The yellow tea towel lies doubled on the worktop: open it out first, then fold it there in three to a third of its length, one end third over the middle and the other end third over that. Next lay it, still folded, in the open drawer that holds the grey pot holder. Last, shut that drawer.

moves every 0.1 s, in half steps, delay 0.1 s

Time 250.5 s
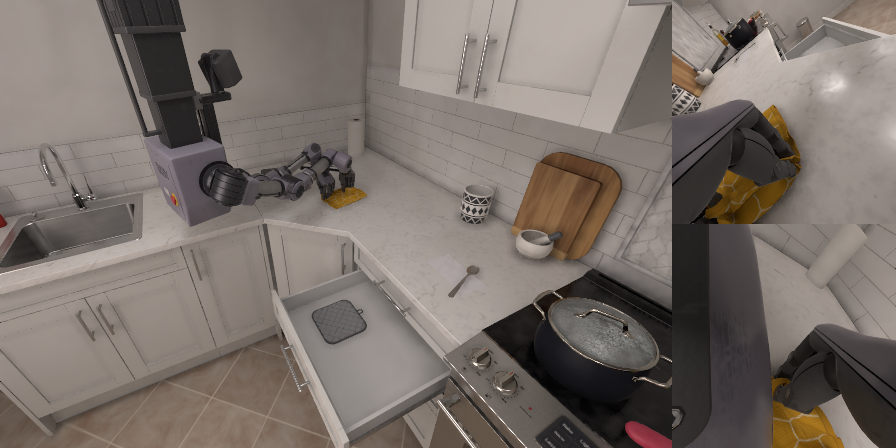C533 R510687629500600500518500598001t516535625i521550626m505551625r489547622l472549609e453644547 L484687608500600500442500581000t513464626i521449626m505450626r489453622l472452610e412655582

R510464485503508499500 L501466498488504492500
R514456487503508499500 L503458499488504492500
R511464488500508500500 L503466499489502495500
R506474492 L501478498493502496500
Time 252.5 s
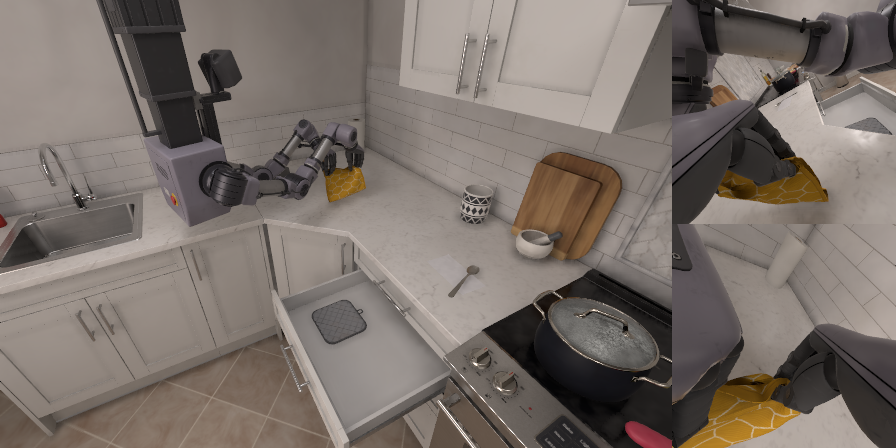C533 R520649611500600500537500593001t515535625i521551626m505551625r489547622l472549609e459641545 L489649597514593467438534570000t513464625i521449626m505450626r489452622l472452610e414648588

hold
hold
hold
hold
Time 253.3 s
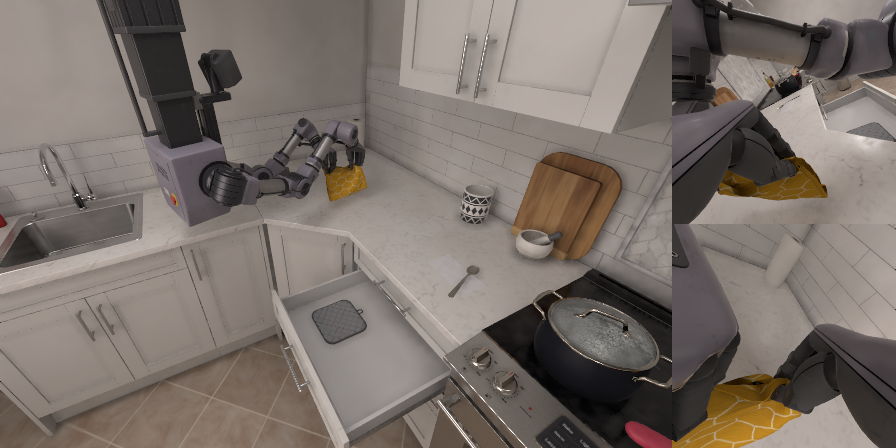C533 R520648611500600500537500593001t515535625i521551626m505551625r489547622l472549609e460640545 L490648597514593466437535570000t513464625i521449626m505450627r489452622l472452610e414648589

hold
hold
hold
hold
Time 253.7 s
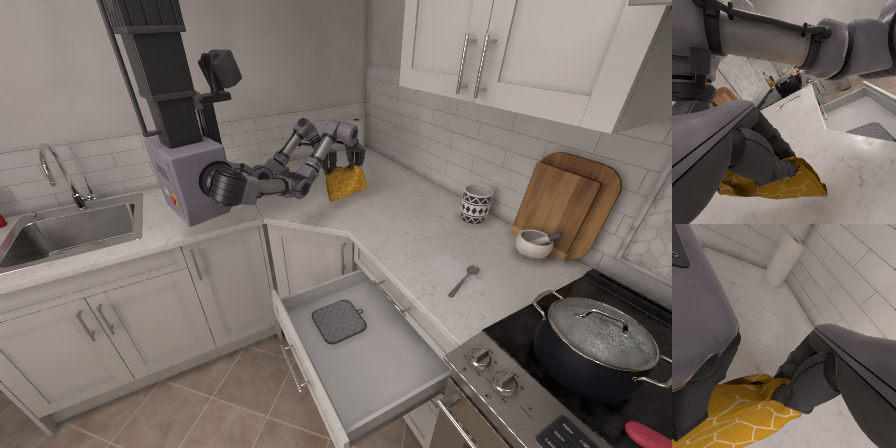C533 R520648611500600500537500593001t515535625i521551626m505551625r489547622l472549609e460640545 L490648597514593466437535570000t513464625i521449626m505450627r489452622l472452610e414648589

hold
hold
B499499500
B498497500
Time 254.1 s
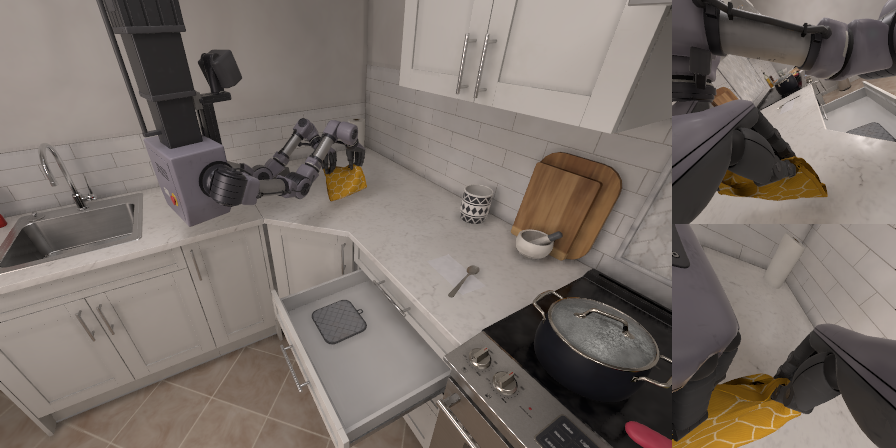C533 R520648611500600500537500593001t515535625i521551626m505551625r489547622l472549609e460640545 L490648597514593466437535570000t513464625i521449626m505450627r489452622l472452610e414648589

B495492500
B491487501
B486482501
B483478501
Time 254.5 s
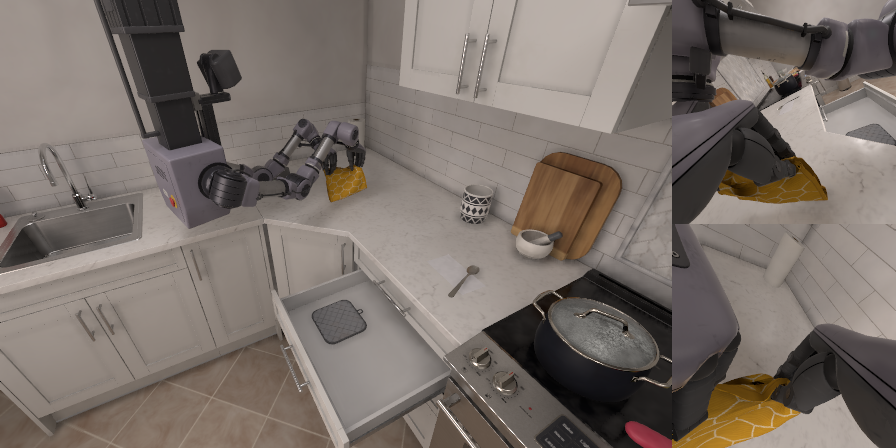C533 R521648605500600500537500593001t515535625i521551626m505551625r489547622l472549609e460640539 L490648591514593466437535570000t513464625i521449626m505450627r489452622l472452610e414648583

B480473501
R500500500500502500500 B478469501
R501500498 B474464502
B472461502
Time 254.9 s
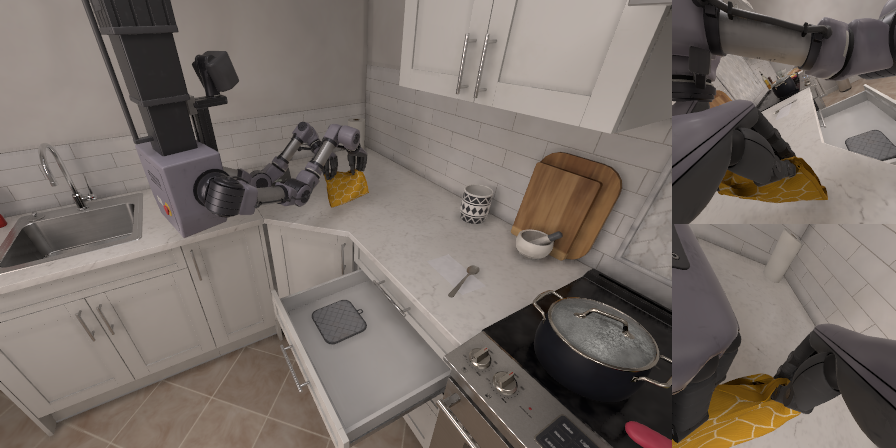C533 R522648590500600500538500593001t515535625i521551626m505551625r489547622l472549609e461640524 L491648576514593466437535569000t513464625i521449626m505450627r489452622l472452610e415648568

B468457502
B466454502
B464451502
B462448502
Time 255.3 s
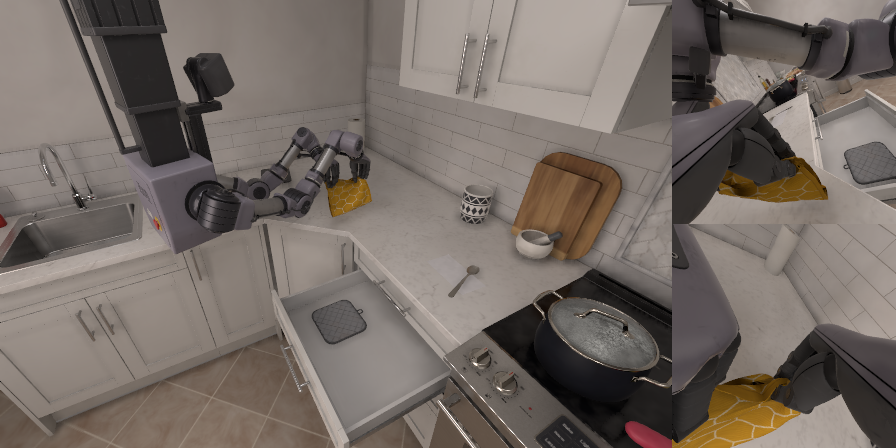C533 R523648571500600500537500593001t515535625i521551626m505551625r489547622l472549609e463640507 L493648557515593466437535569000t513464625i521449626m505450627r489452622l472452610e417648551

B459445502
B458444502
B458442503
B456440503
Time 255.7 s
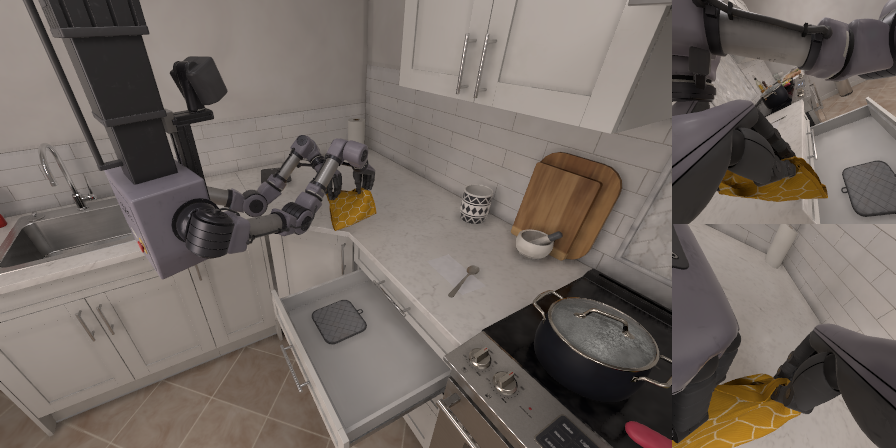C533 R525648543500600500537500593001t515535625i521551626m505551625r489547622l472549609e465640480 L495648529515593466436535569000t513464625i521449626m505450627r489452622l472452610e419648523

B456439503
B454438502
B454437502
B453437503
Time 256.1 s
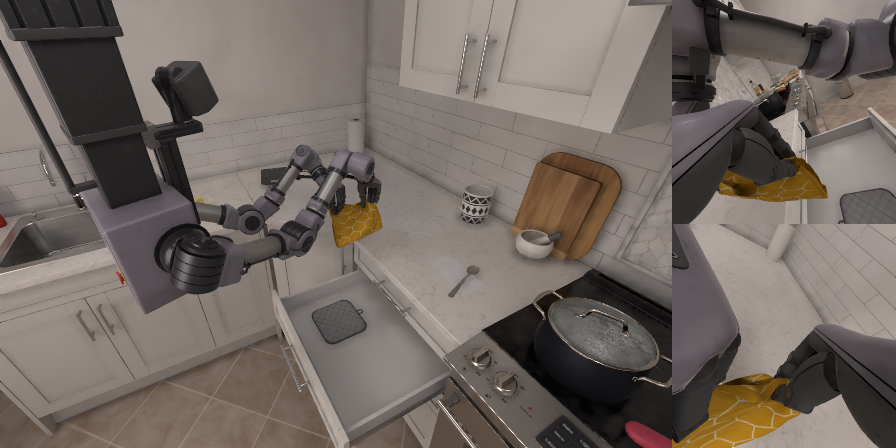C533 R528648509500600500536500593001t515535625i521551626m505551625r489547622l472549609e470640441 L498648495515593466436535568000t513464625i521449626m505450627r489452622l472452610e423648484

B454437503
B456439503
B457441502
B457442502
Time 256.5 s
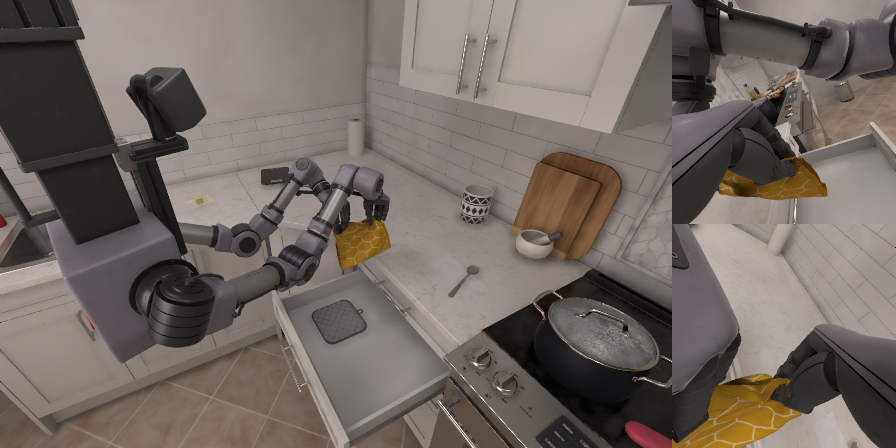C533 R531648482500600500535500594001t515535625i521551626m505551625r489547622l472549609e472641418 L501648468515593466435535568000t513464625i521449626m505450627r489452622l472452610e425648460

B458444502
B460445503
B462448503
B465451502
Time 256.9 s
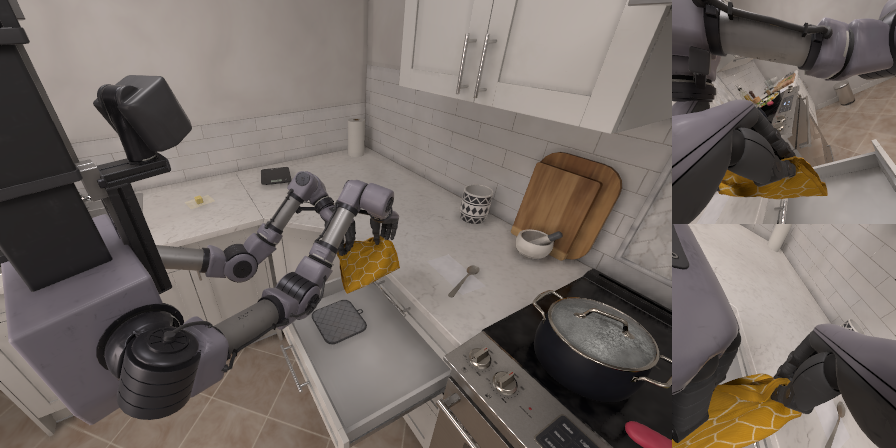C533 R534648454500600500534500594001t515535625i521551626m505551625r489547622l472549609e476641389 L504648439516593466435535567000t513464625i521449626m505450627r489452622l472452610e428648431

B467454502
B468457502
B471462501
B474465501
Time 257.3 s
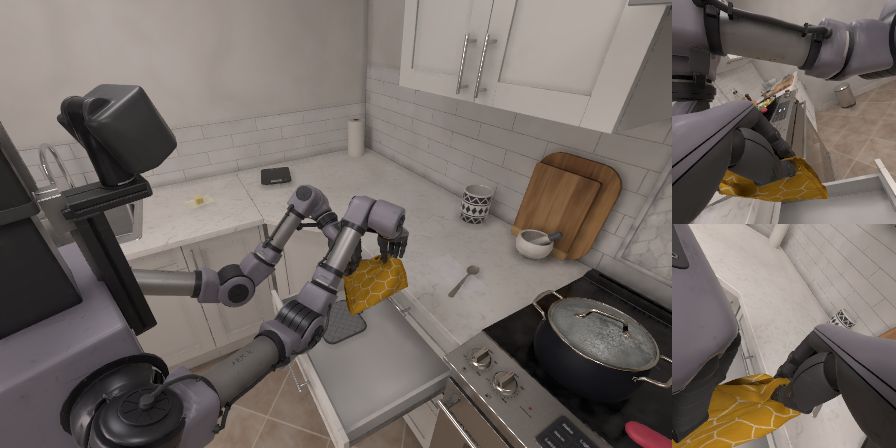C533 R536648432500600500534500594001t515535625i521551626m505551625r489547622l472549609e479641366 L507648417516593467434535567000t513464625i521449626m505450627r489452622l472452610e431648408

B477469501
B480473502
B484478501
B488483501
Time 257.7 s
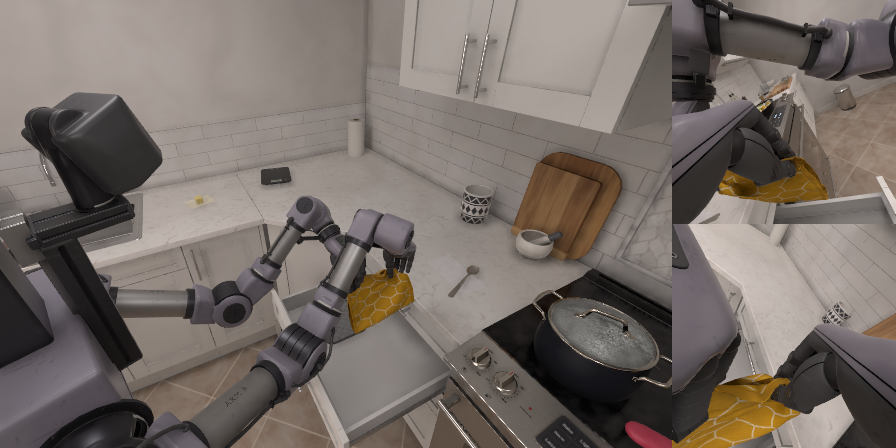C533 R538648416500600500534500594001t515535625i521551626m505551625r489547622l472549609e481641347 L508648400516593467434535566000t513464625i521449626m505450627r489452622l472452610e433648389

B491488500
B494492500
hold
hold
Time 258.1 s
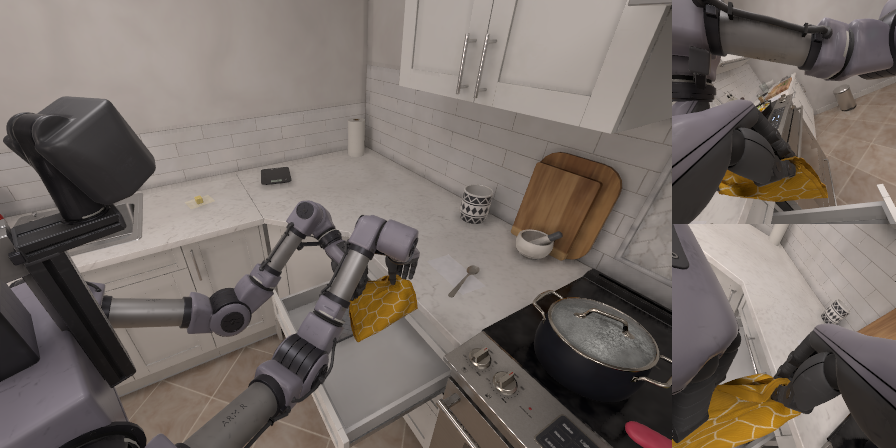C533 R539648411500600500534500594001t515535625i521551626m505551625r489547622l472549609e482641342 L509648396516593467434535566000t513464625i521449626m505450627r489452622l472452610e434648384

hold
hold
hold
hold
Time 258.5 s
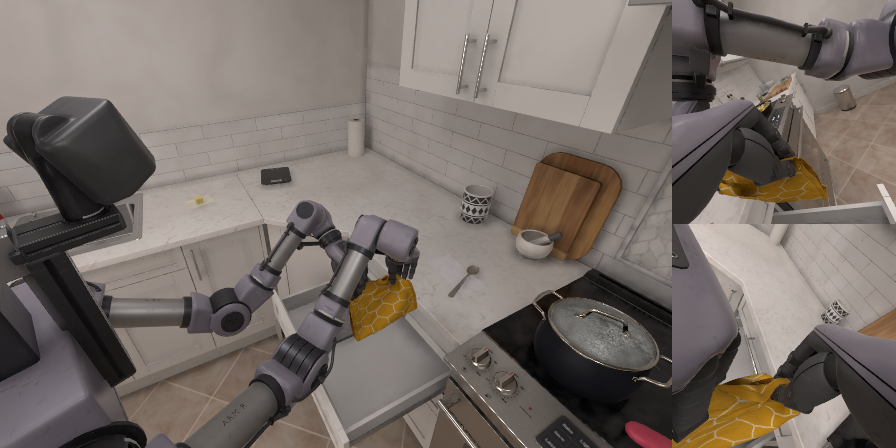C533 R539648412500600500534500594001t515535625i521551626m505551625r489547622l472549609e482641343 L509648396516593467434535566000t513464625i521449626m505450627r489452622l472452610e434648384

hold
hold
hold
hold
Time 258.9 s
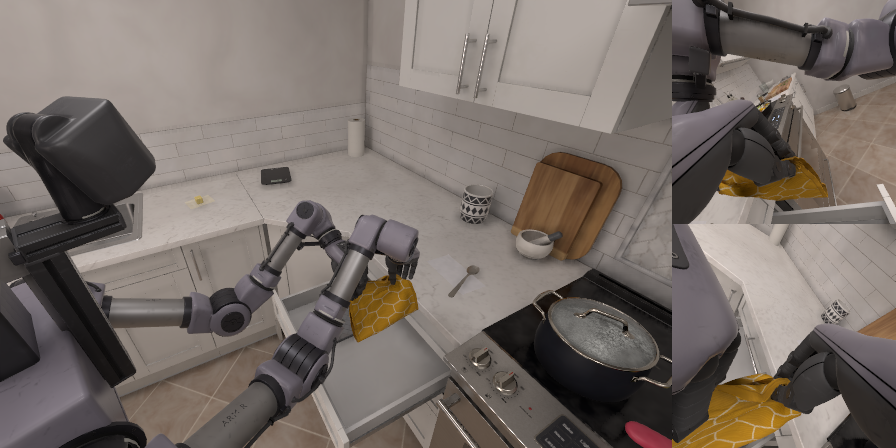C533 R539648412500600500534500594001t515535625i521551626m505551625r489547622l472549609e482641343 L509648396516593467434535566000t513464625i521449626m505450627r489452622l472452610e434648384

hold
hold
hold
hold
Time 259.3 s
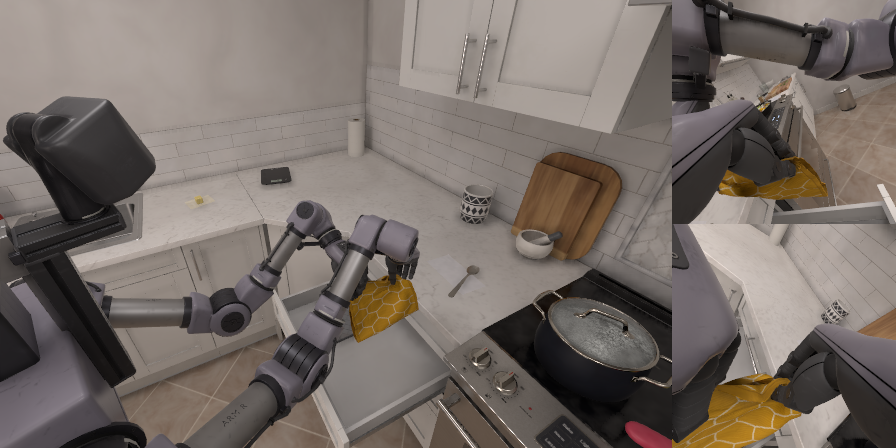C533 R539648412500600500534500594001t515535625i521551626m505551625r489547622l472549609e482641342 L509648396516593467434535566000t513464625i521449626m505450627r489452622l472452610e434648384

hold
hold
hold
hold
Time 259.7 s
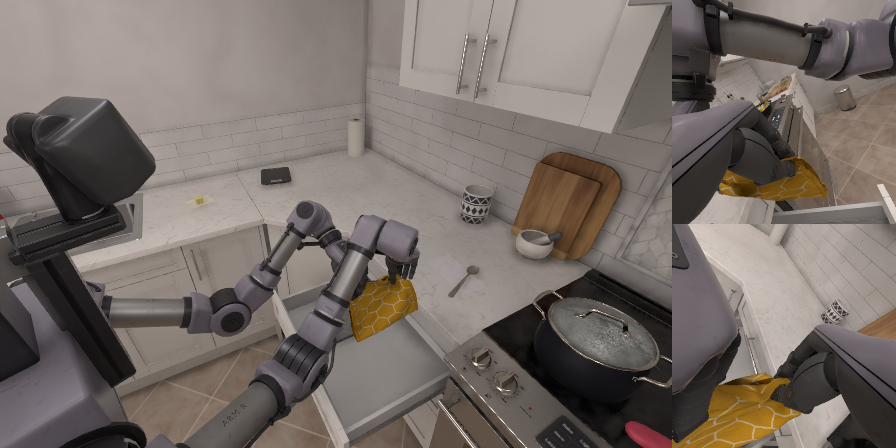C533 R539648412500600500534500594001t515535625i521551626m505551625r489547622l472549609e482641342 L509648396516593467434535566000t513464625i521449626m505450627r489452622l472452610e434648384

hold
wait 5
R500502500 L500502500
R500508500e500508500 L500508500e500508500
R500518500e500518500 L500518500e500518500
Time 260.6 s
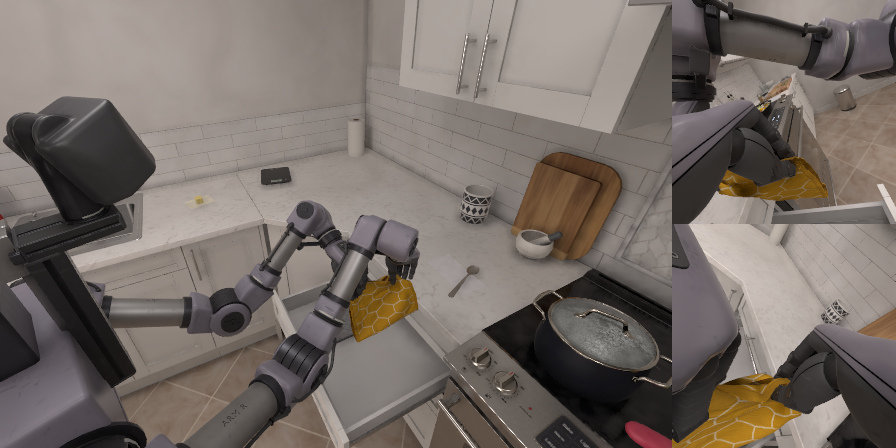C533 R539648412500600500534500594001t515535625i521551626m505551625r489547622l472549609e482641342 L509648396516593467434535567000t513464625i521449626m505450627r489452622l472452610e434648384

R500528500e500528500 L500528500e500530500
R500538500e500538500 L500538500e500538500
R500546500e500546500 L500546500e498546499
R500556500e498552499 L498556499e499552497
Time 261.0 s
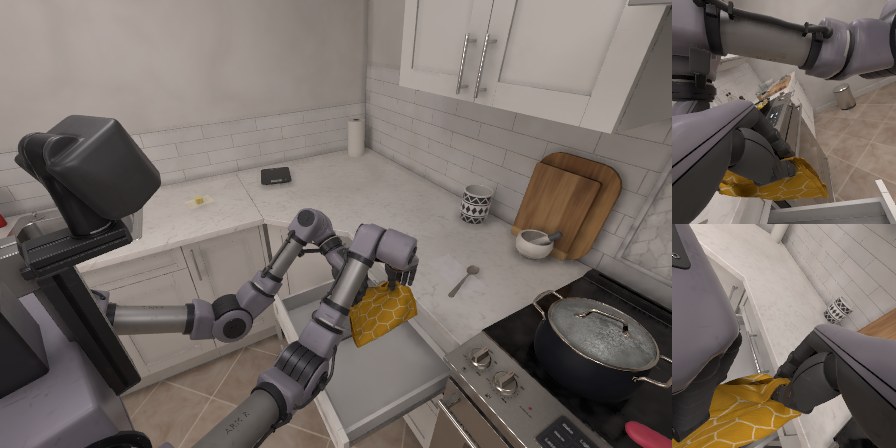C533 R539655412500600500534500594001t515535625i521551626m505551625r489547622l472549609e482646342 L509655396516593467434535567000t513464625i521449626m505450627r489452622l472452610e434654384

R500552500e498548499 L498554499e498548499
R500544500e500542500 L500544500e500542500
R500540500e500540500 L502538501e500540500
R502542501e500542500 L500540500e500542500
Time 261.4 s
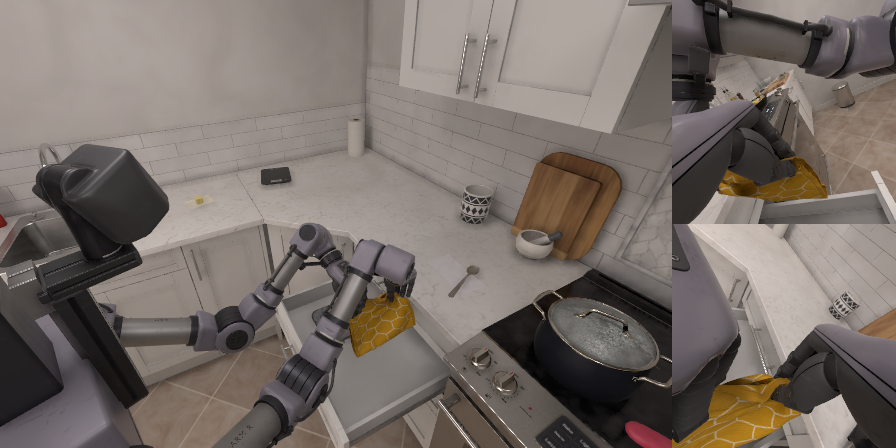C533 R539665411500600500534500594001t515535625i521551626m505551625r489547622l472549609e481656342 L509665396516593467434535566000t513464625i521449626m505450627r489452622l472452610e433664384

R500540500e500540500 L498540499e500542500
R500544500e500542500 L500544500e500544500
R500540500e500542500 L500540500e500542500
R500542500e500542500 L500542500e500542500
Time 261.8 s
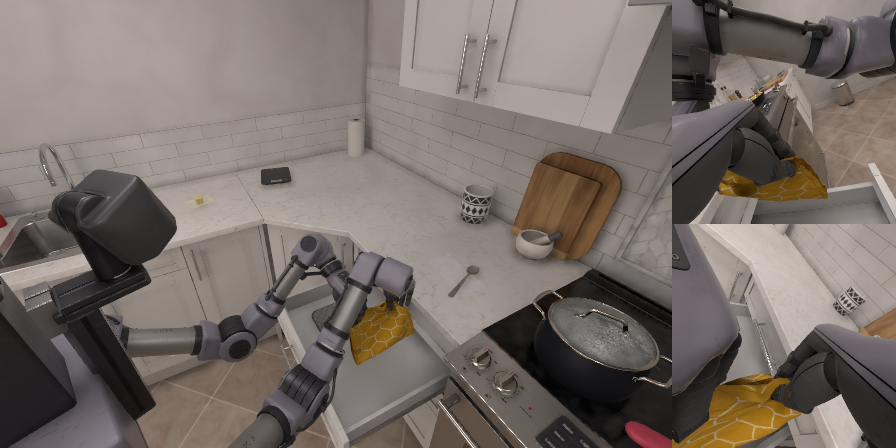C533 R539674412500600500534500594001t515535625i521551626m505551625r489547622l472549609e481665342 L509674396516593467434535566000t513464625i521449626m505450627r489452622l472452610e433672384

R500540500e500542500 L500540500e500542500
R500544500e500544500 L500544500e500544500
R500544500e500544500 L500544500e500544500
R500542500e500542500 L500542500e500542500
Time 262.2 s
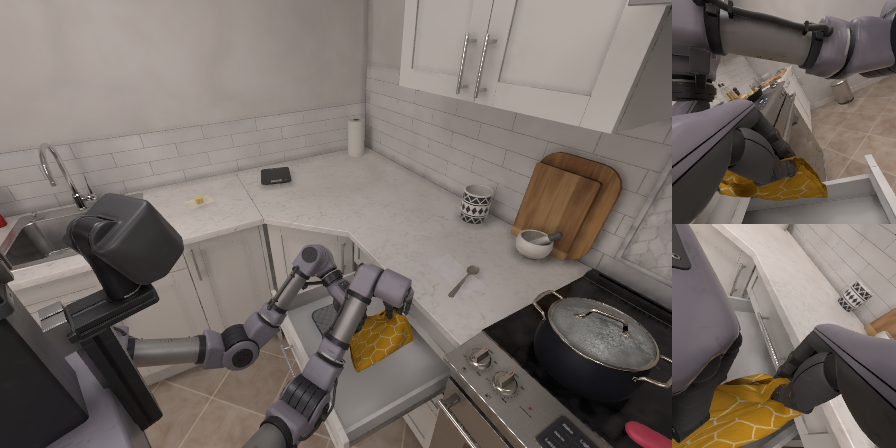C533 R539683412500600500534500594001t515535625i521551626m505551625r489547622l472549609e481674342 L509683396516593467434535566000t513464625i521449626m505450627r489452622l472452610e433681384

R502542501e500540500 L500540500e500542500
R502542501e500542500 L500542500e500542500
R500542500e500542500 L500544500e500544500
R500542500e500544500 L500544500e500544500
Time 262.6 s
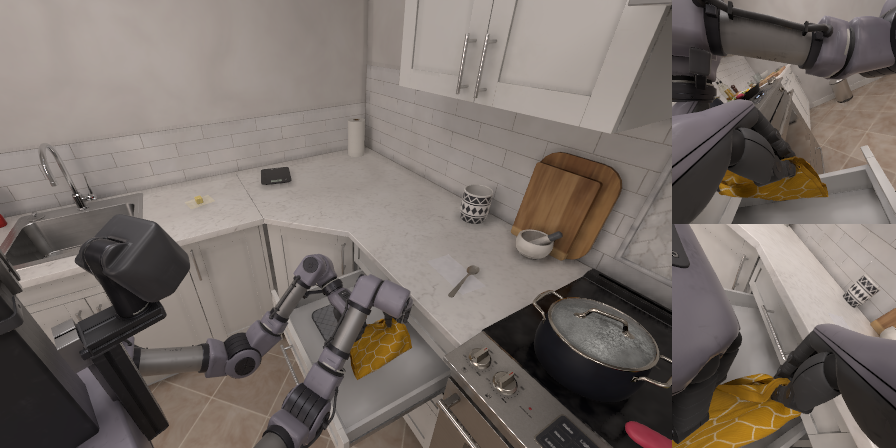C533 R539692412500600500534500594001t515535625i521551626m505551625r489547622l472549609e481683342 L509692396516593467434535566000t513464625i521449626m505450627r489452622l472452610e433690384

R500542500e500544500 L500542500e500544500
R500538500e502540501 L500538500e502542501
R500532500e504536502 L500532500e501538503
R500522500e502526501 L500522500e501528503
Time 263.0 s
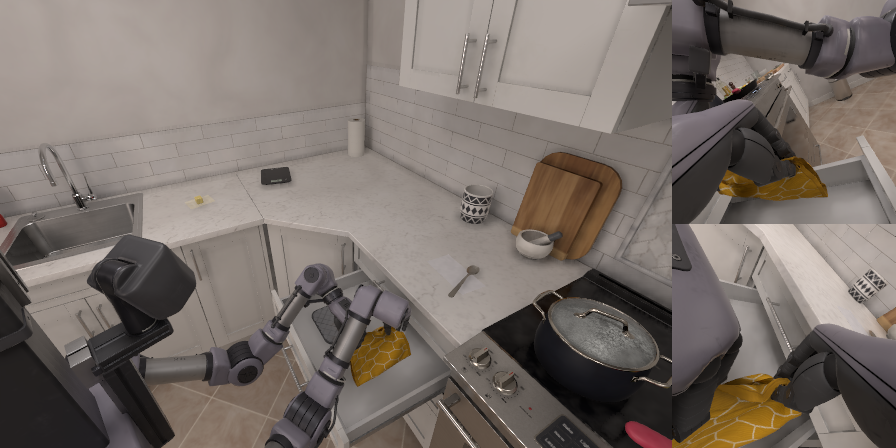C533 R539701412500600500534500594001t515535625i521551626m505551625r489547622l472549609e481694342 L509701396516593467434535566000t513464625i521449626m505450627r489452622l472452610e434701384

R500510500
R502502501
L500502500
hold
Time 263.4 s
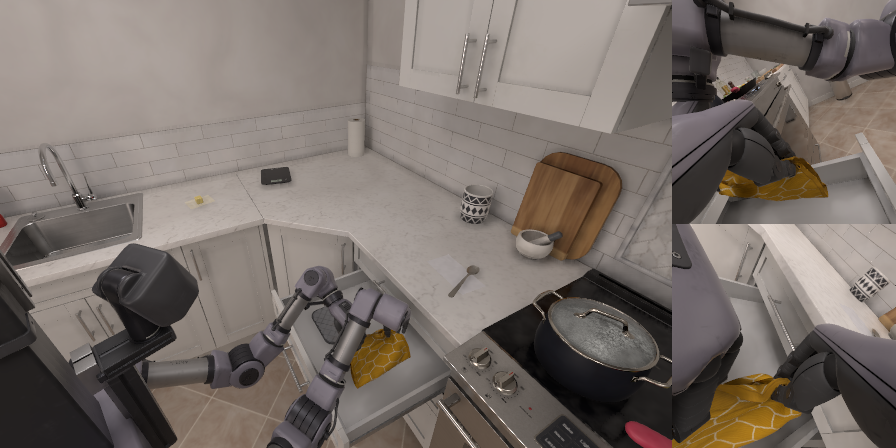C533 R539702412500600500534500594001t515535625i521551626m505551625r489547622l472549609e482695342 L509702396516593467434535566000t513464625i521449626m505450627r489452622l472452610e434702384

hold
hold
R500526500500502500500 L500524500504506497500
R501552498 L500550500508512497500
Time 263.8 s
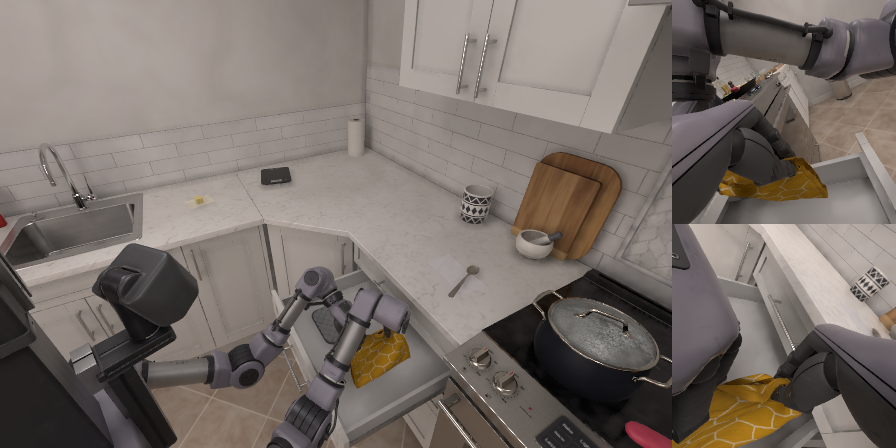C533 R539703412500600500534500594001t515535625i521551626m505551625r489547622l472549609e482695342 L509703396516593467434535567000t513464625i521449626m505450627r489452622l472452610e434703384

R497578496500504500500 L496572498512518495500
R499584497500506500500 L496578498513520496500
R495586504 L497578505513518500500
R495580511498504499500 L496576512514514507500
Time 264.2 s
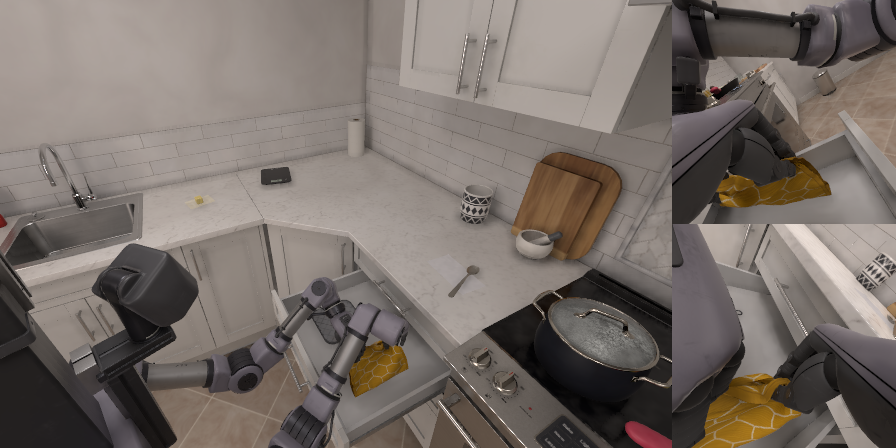C533 R539718411500600500537500593001t515535625i521551626m505551625r489547622l472549609e478703340 L509718396515595472444531577000t513464625i521450626m505450627r489452622l472452610e433705382

R490572520 L495570520516506517500
R486564527 L489566526514498525500
R483558534501498498500 L486562531516496522500
R481554537503496499500 L484558537518496514500
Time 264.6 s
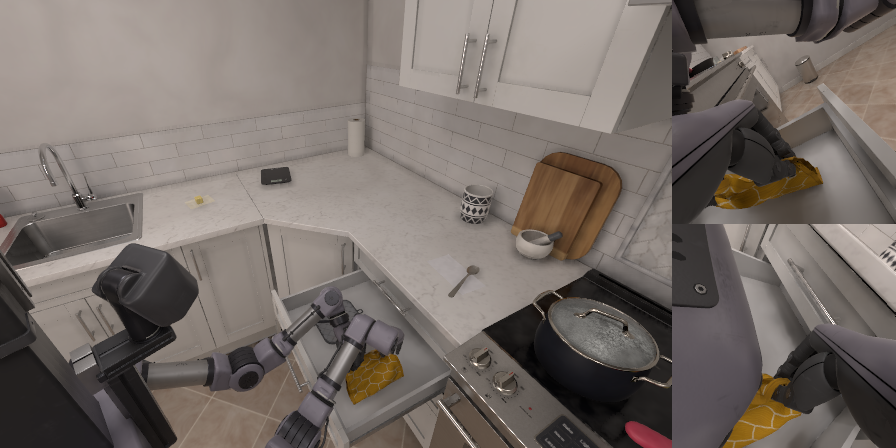C533 R536734417500600500537500593001t515535625i521551626m505551625r489547622l472549609e474707340 L506734402500599483444514581000t513464625i521450626m505450627r489453622l472452610e434703383

R479554541502494501500 L480556539521498504500
R478552543500494500500 L477554540521498499500
R476546542504494500500 L478548538517498497500
R477540540509494500500 L478542538514500498500
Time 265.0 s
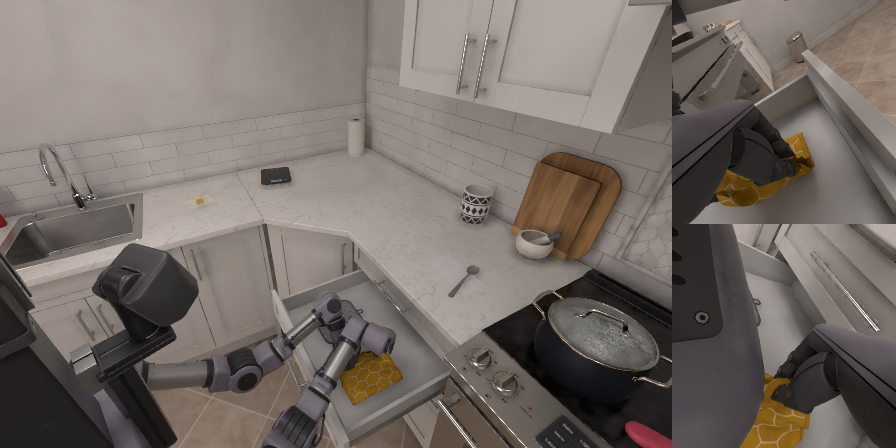C533 R532744424500600500534500594001t515535625i521551626m505551625r489547622l472549609e473706341 L502744410499600495442503582000t513464625i521450626m505450627r489453622l472452610e432706383

R482536536517496502500 L478538538510500498500
R484530532523498503500 L482534536
R483528529525498504500 L482530536
R485524530525498504500 L483528534
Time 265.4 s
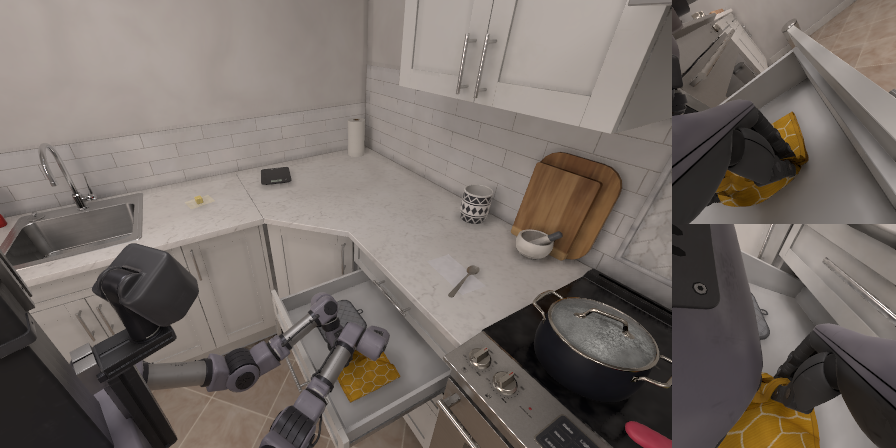C533 R528751432498599513531489594001t515535625i521551626m505551625r489547622l472549609e471706342 L498752418500600500442500582000t513464625i521450626m505450627r489453622l472452610e429709385

R486522527521500502500 L486522529
R491516518515500501500 L489516521
R495508509508500502500i499487495 L495508511
Rt502522492
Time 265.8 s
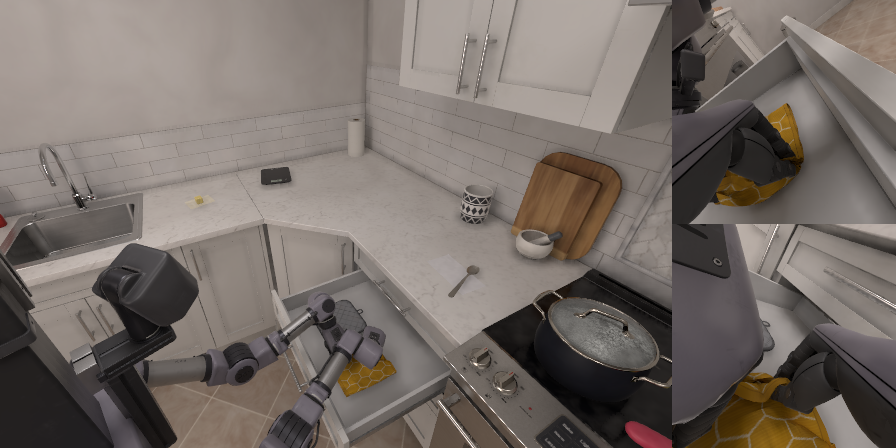C533 R525755438497597525531477592001t515535625i521551626m505551626r489547622l472549609e470709341 L495756423500600500442500582000t513464625i521450626m505450627r489453622l472452610e427708390

Rm500493497
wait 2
R499500502502500501500
R498500504t501515495i500496498m500500498r499506500l499506501 L499500502t503483494i500505498m500501497r499494500l499494501
R500500504503502499500t500499499i501513502m500512500r499516501l497517501 L497502505t502501498i501488501m500490498r499487501l496483501
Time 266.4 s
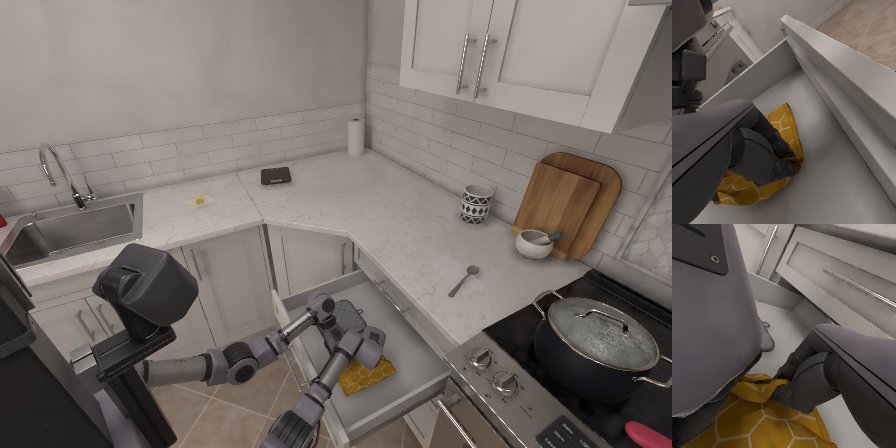C533 R525755438496596526531476592001t515535625i521550625m505551626r489547622l472549609e470709340 L495756423500600500442500582000t513464625i521450626m505450627r489453622l472452610e427708390

R500500504504502500500t500488500i502520501m500520501r498523500l495522500 L496502507t502513499i502480500m500477501r498478500l496480500
R500500504504502502500t500485500i502521500m500516500 L496500507t502517500i502480500m500481500r499484500l496483499
R500500504504502502500i501515498m500510499r499510499 L497500505i501487499m500488499r499492499l498491499
R502500505504502502500i501506498l499503499 L497500505t500505500m500497499r500495499l499495499
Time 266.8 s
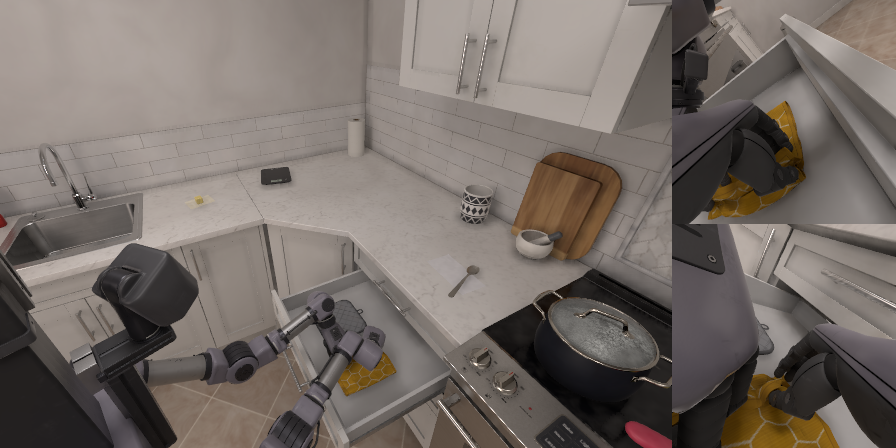C533 R525755439496596529533474591027t515526625i522566627m505569626r487569622l467570610e470709340 L495756424500600500442500582027t515474624i522432626m505431626r487433622l467432610e427708391

R499502506t500499500m500502500 L496500507
R499500506504502502500 L496500507498500499500
R499500506l500501500 L499500506
R500500504504502502500 L497500505
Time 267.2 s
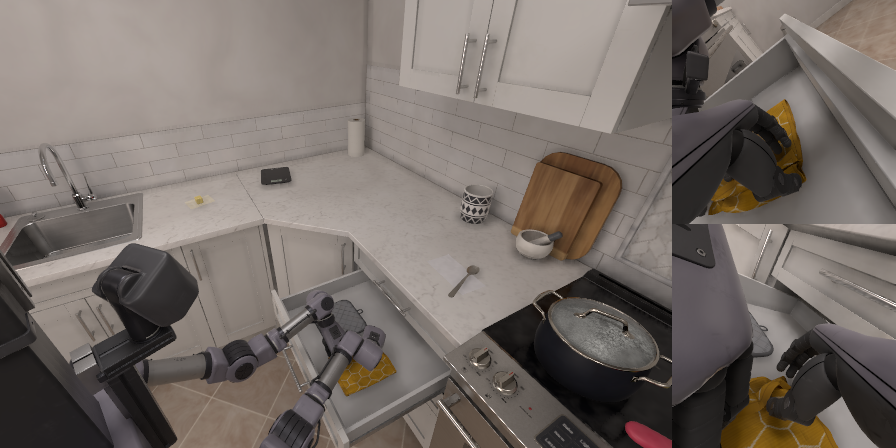C533 R525755440495595531534473590036t515521624i523572625m505572625r487572622l467573609e471708341 L494756426500600500442500582036t515479624i523427625m505428625r487428621l466427609e426708392

R500500504504502502500 L496500507
R502498505505502503500 L495498509
R501494507507502504500 L495494511
R501486512512502508500 L494490512
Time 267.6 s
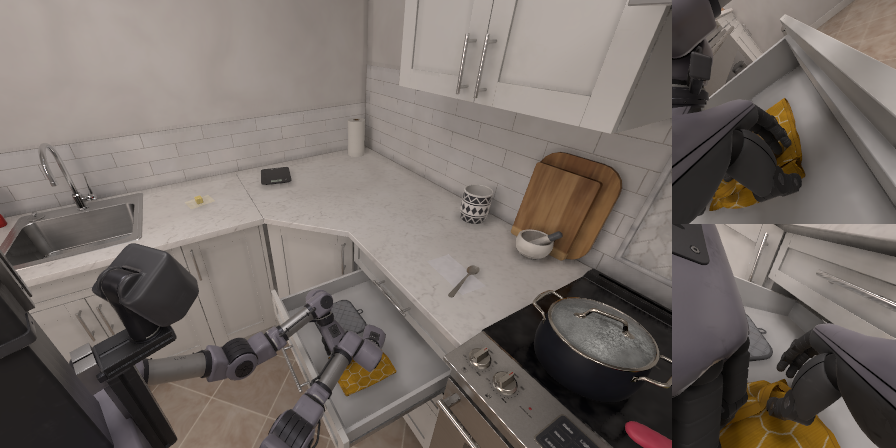C533 R525755441494594534536470588036t515521625i523572625m505573625r487572622l466573609e471708341 L493756427500600500442500582036t515479624i523427625m505428625r487428621l466427609e426707394

R501482512512502511500 L493484514
R503470508506502510500 L494470512
R501458503496500507500 L497456505
R500444496487498504500 L501442498
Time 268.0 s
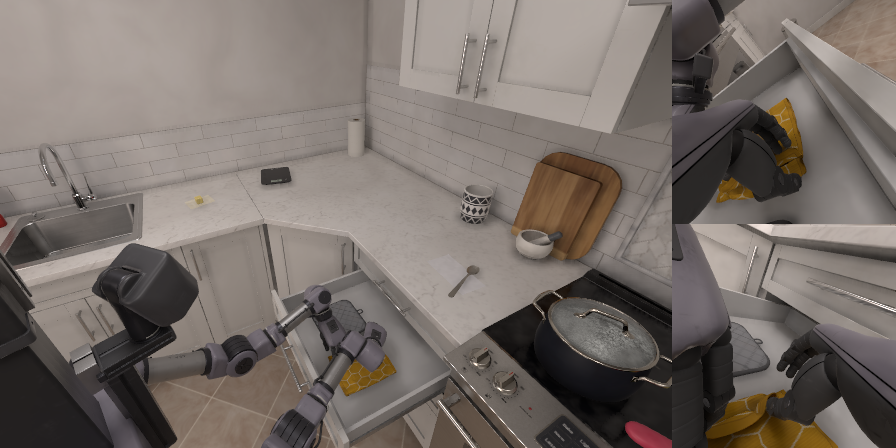C533 R525751443489591540539467586036t515521625i523572625m505573625r487572622l466573609e472707340 L492752430500600499442500582036t515479624i523427625m505428625r487428621l466427609e425706395

R500438491480496503500 L503436495
R500444491480494503500 L505442494
R502460492483496503500 L505458496
R501480494 L502480496
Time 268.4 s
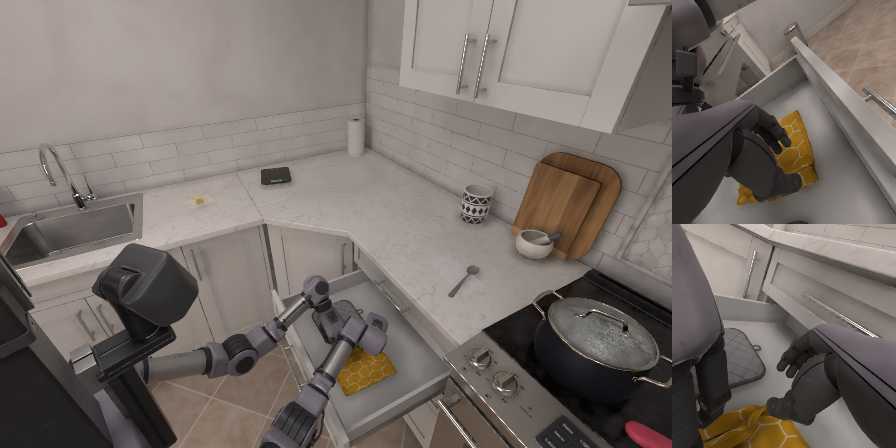C533 R525739442485594529538478590036t515521625i523572625m505573625r487573622l466573609e473702343 L493740429500600500442500582036t515479624i523427625m505428625r487428621l466427609e426704395

hold
hold
hold
hold
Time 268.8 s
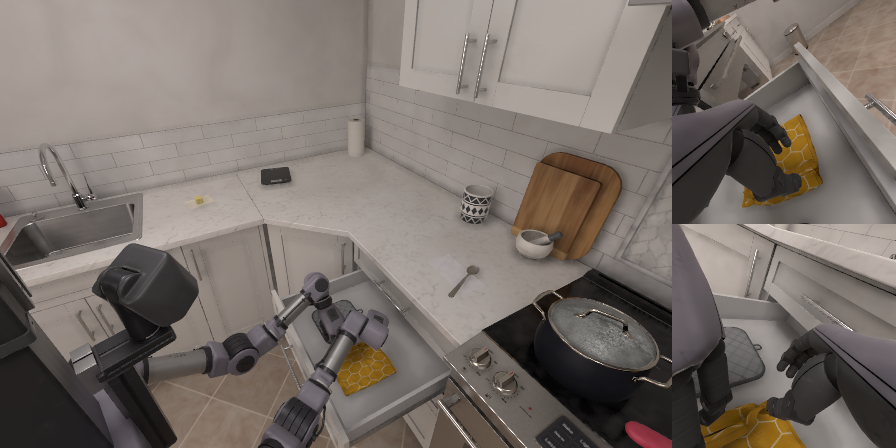C533 R525737441485596525537482591036t515521625i523572625m505573625r487573622l466573609e474700344 L493738429500600500442500582036t515479624i523427625m505428625r487428621l466427609e427704395

hold
L499500502
hold
hold
